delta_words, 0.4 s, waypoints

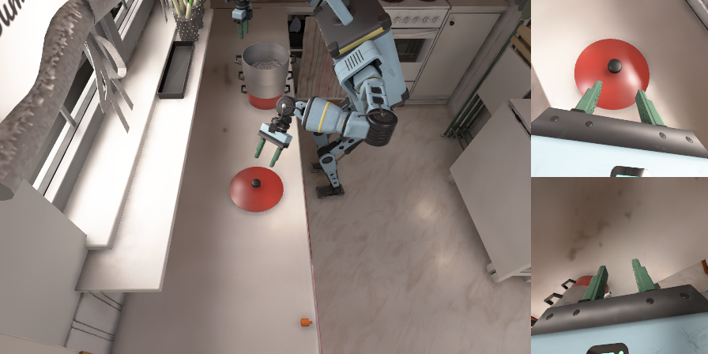R -107 778 1412, 0 100 -1, 38 1 92, 44. L -4 871 708, -39 77 -51, -78 2 63, 60. Base. Camera 971, 0 81 58, 100 0 0

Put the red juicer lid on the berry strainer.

R right 0 L left 3 down 20 near 37 tipnear 3 ccw 2 tipleft 3 B500500500
